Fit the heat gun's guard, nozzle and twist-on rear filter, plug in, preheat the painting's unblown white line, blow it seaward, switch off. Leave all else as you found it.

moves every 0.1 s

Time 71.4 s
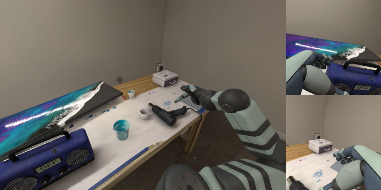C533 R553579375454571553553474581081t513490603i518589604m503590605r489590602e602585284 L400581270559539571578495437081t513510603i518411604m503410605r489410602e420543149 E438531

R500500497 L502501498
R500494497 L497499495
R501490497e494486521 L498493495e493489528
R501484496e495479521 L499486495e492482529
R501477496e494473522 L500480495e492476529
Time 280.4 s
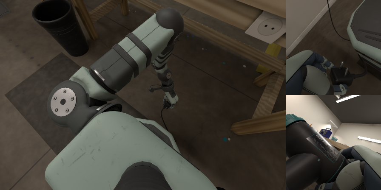C567 R603572228448565555487430570059t513505604i519582606m503572605r488568604e585590148 L540666308490599490432500573021t512484604i513440605m505462554r491465548e518557325 E539567

R498478501e503475500 L500481500e503473495
R498479501e503475500 L499481500e503473495
R498480500e503475500 L499481500e503473495
R499480500e503475500 L499482500e503474495
R499480500e503476500 L500482500e503474495
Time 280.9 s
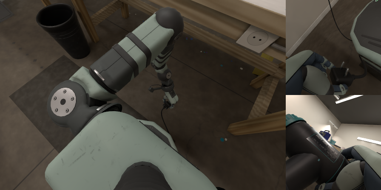C567 R603572228448565555487430570059t513505604i519582606m503572605r488568604e585589148 L540666308490599490432500573021t512484604i513440605m505462554r491465548e518557325 E539567

R498481500e503476500 L500483500e503476495
R498481500e503476500 L499483500e503475495
R498481500e503475500 L499483500e504475494
R498480501e503474500 L499481501e504474494
R498480501e503474500 L500482500e504474495
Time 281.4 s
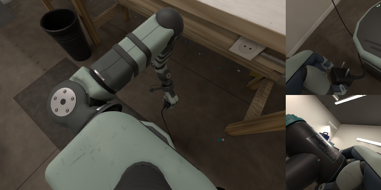C567 R603572228448565555487430570059t513505604i519582606m503572605r488568604e585590148 L540666308490599490432500573021t512484604i513440605m505462554r491465548e518557325 E539567

R498477500e503472500 L500479500e503471495
R498477500e503472500 L499480500e503472495
R498477500e503472500 L499479501e503472494
R498479500e503473500 L499481500e504473494
R498478500e503472500 L499480500e504472494
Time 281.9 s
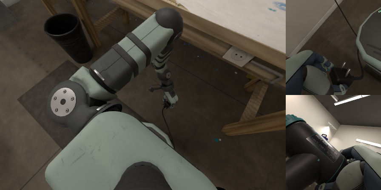C567 R603572228448565555487430570059t513505604i519582606m503572605r488568604e585589148 L540666308490599490432501573021t512484604i513440605m505462554r491465548e517556325 E539567

R498479500e503472500 L499481500e504473494
R498482501e502472499 L499484500t502493500e504476495
R498486501e502474499 L499488500e504479495
R498489500e502480499 L499491500e504483495
R498492500498500500500e503485500 L500494501e504486494
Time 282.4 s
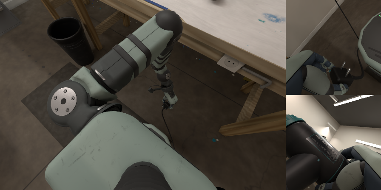C567 R602574228448565556487430570059t513505604i519582606m503572605r488568604e584590148 L540668308490599490432500573020t513484605i513440605m505462554r491465548e517559326 E539567

Re504489501 Le504489495
hold
L499500500
hold
hold
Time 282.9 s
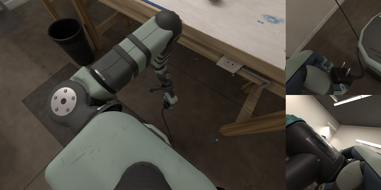C567 R602574228448566555487430571059t513505604i519582606m503572605r488568604e584590148 L540668308490599490432500573020t513484605i513440605m505462554r491465548e517559326 E539567

L499500500
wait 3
R498497500 L499499500t500493499
R498494500e503489500 L499496500e504488493
R498488500e503483500 L499491500e505483493
R497483501e503477500 L499485500e504478494
R497478501e504474501 L499481500e504473494
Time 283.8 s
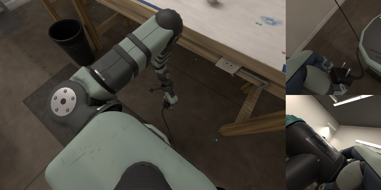C567 R602573228448566555487430571059t513505604i519582606m503572605r488568604e584590148 L540667308490599490432500573020t512484605i513439605m505462554r491465548e517558325 E539567

R498475500e505473501 L499477500e504469493
R498477500e505474501 L499479500e504471493
R498481500e504475500 L499482500e504475494
R498483501e503476500 L499485500e504477494
R498483501e503476500 L499485501e504477494
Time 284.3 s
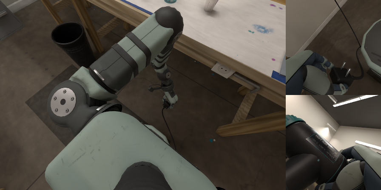C567 R602572228448566555487430571059t513505604i519582606m503572605r488568604e584590148 L540665308490599490432500573020t512484605i513439605m505462554r491465548e517557325 E539567

R498482501e503476500 L499484500e505476494
R497483500e503477500 L499485500e504477494
R497483500e503477500 L499485500e504478494
R498485500e503477500 L499488500e505480494
R498484501e504476501 L499486500e505478494
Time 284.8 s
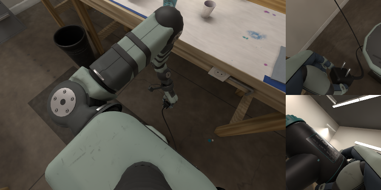C567 R602572228448566555487430571059t513505604i519582606m503572605r488568604e584590148 L540665308490599490432500573020t512484605i513439605m505462554r491465548e517557325 E539567

R498481501e504474500 L499483500e505475494
R497481500e503474500 L499483501e504475494
R497481500e503474500 L499483500e504476494
R498481500e503474500 L499484500e505476493
R498483501e504475500 L499485500e505477493
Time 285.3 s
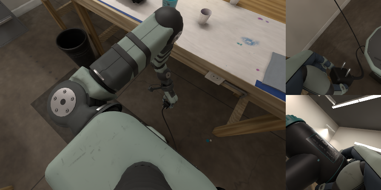C567 R602572228448566555487430571059t513505604i519582606m503572605r488568604e584590149 L540665308490599490432500573020t512484605i513439605m505462554r491465548e516557326 E539567

R498484501e503476500 L499486500e505478494
R497483501e504476500 L499484500e504476494
R497483500e504476500 L499485501e505477493
R497483500e503476500 L499485501e506477494
R498482500e503474500 L499485500e505477493
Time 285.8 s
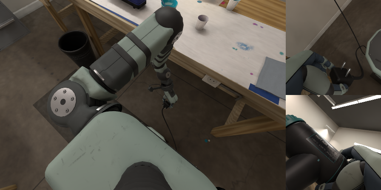C567 R602572228448566555487430571059t513505604i519582606m503572605r488568604e584589149 L539665308490599490432500573020t512484605i513439605m505462554r491465548e516556326 E539567

R498481501e504474500 L499484500e505475494
R497483501e504474500 L499485500e505477494
R497481501e503473500 L499483500e505475493
R497481500e503474500 L499483500e505475493
R497482500e504474500 L498484500e505476493
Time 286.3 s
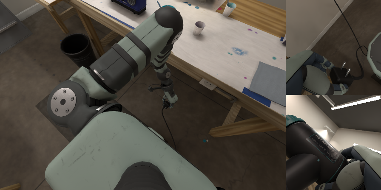C567 R602572229448566555487430571059t513505604i519582606m503572605r488568604e584590149 L539666308490599490432500573020t512484605i513439605m505462554r491465548e516557326 E539567

R498483500e503474500 L498485500e505477494
R498485501e503474499 L499487501e506479494
R497490501e502477499 L499492500e505484494
Re502483500 L499497500
hold
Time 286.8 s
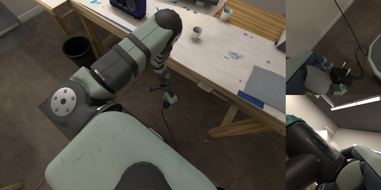C567 R602574229448566555487430571059t513505604i519582606m503572605r488568604e583591148 L539668308490599490432500573020t512484605i513439605m505462554r491465548e516559326 E539567

hold
hold
hold
hold
hold
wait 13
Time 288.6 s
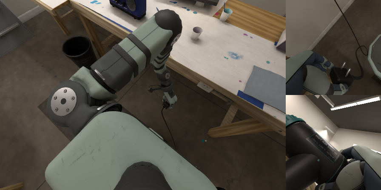C567 R602574229448566555487430571059t513505604i519582606m503572605r488568604e583591149 L539668308490599490432500573020t512484605i513439605m505462554r491465548e516559326 E539567

B499498501
B498492503
B497483505
B496474507
B494466510
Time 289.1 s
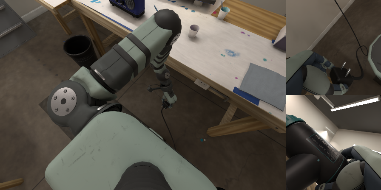C566 R600574230448565556488430570059t513505604i519582606m503572605r488568604e578591154 L537667311490599491432500573020t512484605i513439605m505462554r491465548e511558332 E539567

B493460513
R488494511 B492454515
R488495511 B491448516
B491444517
R497499501 B490440518
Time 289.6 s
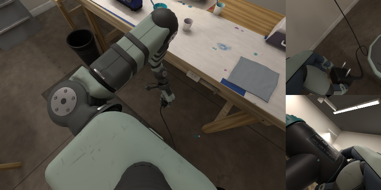C566 R597573233449566556486430570059t513505604i519582606m503572605r488568604e577592156 L534667312490599490432501573020t512484605i513439605m505462554r491465548e508559335 E539567

B489438518
B489437519
R495498504497499500500 B490438519
R495498505 B490439519
B490442518
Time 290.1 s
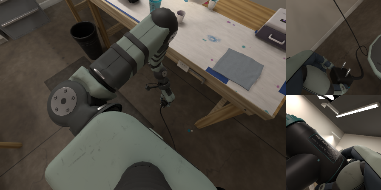C566 R597573234449566555485430570059t513505604i519582606m503572605r488568604e577592157 L534667313490599490432500573020t512484605i513439605m505462554r491465548e507558336 E539567

R496498504496500502500 B490446517
B491450516
B492457515
R516505497 B495463512
R514504490501501502500 B495468510
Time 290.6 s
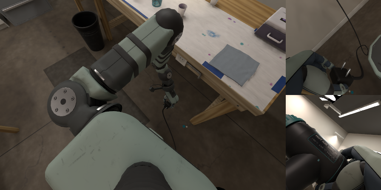C567 R604572228448567553486432572059t513505604i519582606m503572605r488568604e587587146 L543667306490599490432501573020t512484605i513439605m505462554r491465548e519556323 E539567

R504499488 B496474508
R497496493 B496482506
R494495499 B497490503
R497496503
hold
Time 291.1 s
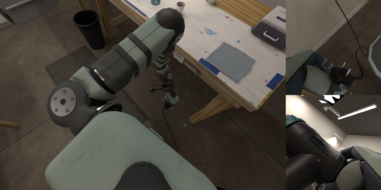C567 R605572227448566555487431571059t513505604i519582606m503572605r488568604e587587146 L543666306490599490432501573020t512484605i513439605m505462554r491465548e521555322 E539567

R500498499
hold
hold
hold
hold
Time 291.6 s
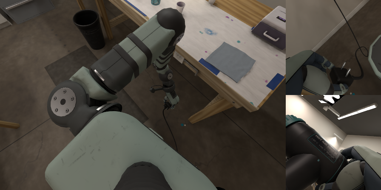C567 R605572226448565555487430571059t513505604i519582606m503572605r488568604e587587146 L543666306490599490432500573020t512484605i513439605m505462554r491465548e521555322 E539567

hold
hold
hold
hold
hold
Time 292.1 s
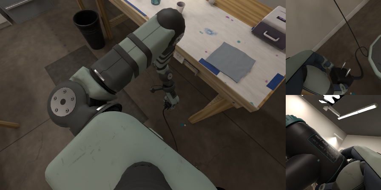C567 R605572226448566555487430571059t513505604i519582606m503572605r488568604e587587146 L543666306490599490432500573020t512484605i513439605m505462554r491465548e521555322 E539567

hold
hold
hold
hold
hold
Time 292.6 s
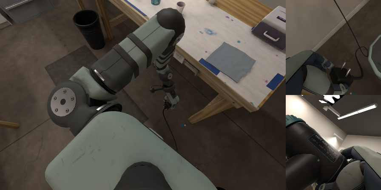C567 R605572226448566555487430571059t513505604i519582606m503572605r488568604e587587146 L543666306490599490432501573020t512484605i513439605m505462554r491465548e521555322 E539567

hold
hold
hold
hold
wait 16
L498496505498492501500
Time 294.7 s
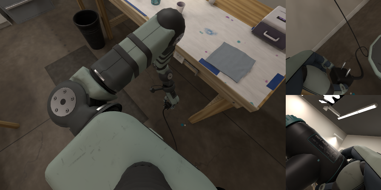C567 R605572226448566555487430571059t513505604i519582606m503572605r488568604e587587146 L543666306490599490432501573020t512484605i513439605m505462554r491465548e521555322 E539567

L498493510496485502500
L497492513496481503500
L497492513496481503500
L497492513495481503500
L497492513495481503500
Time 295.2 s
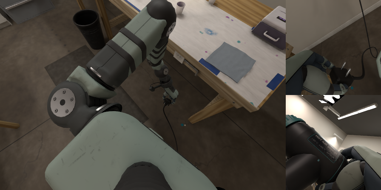C567 R605572226448566555487430571059t513505604i519582606m503572605r488568604e587587146 L542662312490597480413501549020t512484605i513439605m505462554r491465548e514552328 E539567

L496492513495481502500
L496492513495481502500
L496493513495482502500
L496493513495482501500
L497492513495481500500
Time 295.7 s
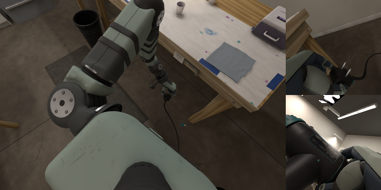C567 R605572226448566555487430571059t513505604i519582606m503572605r488568604e587587146 L541659318495595468401501516020t512484605i513439605m505462554r491465548e507550333 E539567

L496492512495481500500
L496492512494481500500
L496492512494481500500
L496492513495481499500
L496492513495481499500
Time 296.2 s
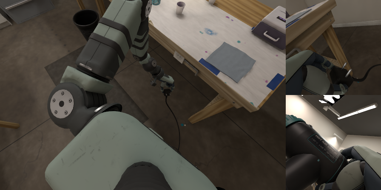C567 R605572226448566555487430571059t513505604i519582606m503572605r488568604e587587146 L540655324508591460402501482020t512484605i513439605m505462554r491465548e498548337 E539567

L495493512495481499500
L495493512495481498500
L495492512495481497500
L496492512495481497500
L496492512496481497500
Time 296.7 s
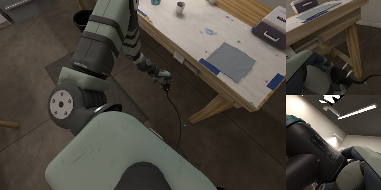C567 R605572226448566555487430571059t513505604i519582606m503572605r488568604e587587146 L539651331526586457414501449020t512484605i513439605m505462554r491465548e490547340 E539567

L495492511496482497500
L495492511496481497500
L495493512496481496500
L496493512496481495500
L496493511497481495500
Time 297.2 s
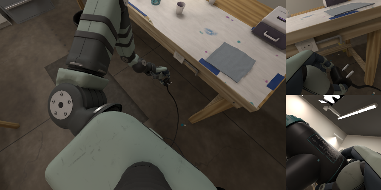C567 R605572226448566555487430571059t513505604i519582606m503572605r488568604e587587146 L538648337545581463435501424020t512484605i513439606m505462554r491465548e483546342 E539567

L496492511497481496500
L495492511497481495500
L495492511498481495500
L495493511498480495500
L496493510498481495500
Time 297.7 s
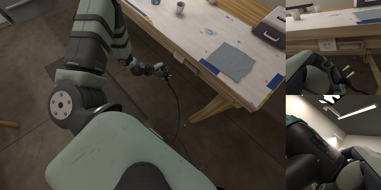C567 R605572226448566555487430571059t513505604i519582606m503572605r488568604e588587146 L537644344562575478466501406020t512484605i513439606m505462554r491465548e478547343 E539567

L496493510499481495500
L496493510499481495500
L496492510500481494500
L496492510500481493500t502493499
L496492510500483492500
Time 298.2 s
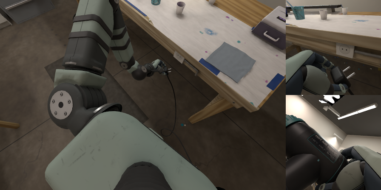C567 R605572226448566555487430571059t513505604i519582606m503572605r488568604e587587146 L536640350573568500499501400020t512484605i513439606m505462554r491465548e477548344 E539567

L497493509501485489500e511512503
L497494508501487487500e534517498
L498496505501491489500
L499497503502496492500e541519493
Re500498501 L501502496499499494500e507528502
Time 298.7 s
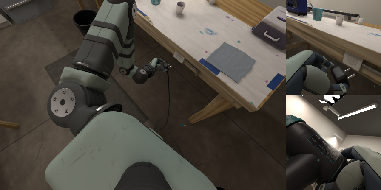C567 R605572226448566555487430571059t513505604i519582606m503572605r488568604e588586146 L536636353583555515517500402021t513484605i513439606m505462554r491465548e491555342 E539567

R498497499 L502502494498500493500e456542517
L498493503502499493500e424547518
L495491509504498493500e431542508
L497491507504499493500e453531500
L501490503504500488500e459539493
